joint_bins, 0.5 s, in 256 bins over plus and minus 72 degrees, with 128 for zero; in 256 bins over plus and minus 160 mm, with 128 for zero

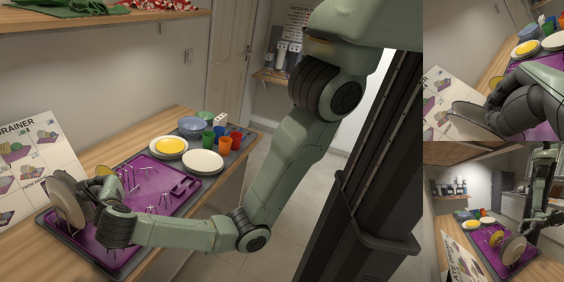R joints -28 10 106 115 90 -40, 645 44 190, 89 -16 -42, -21 -98 -7, 0, tips 20 49 148, 30 65 150, 9 63 149, -14 52 67. Torso joints 697. Base. Camera 243 544 726, 9 -85 -52, -98 -16 9

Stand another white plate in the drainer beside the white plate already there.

128 128 127 128 127 130 0 127 117 133 130 134 131 128 134 131 128 128 128 128 128 128 128
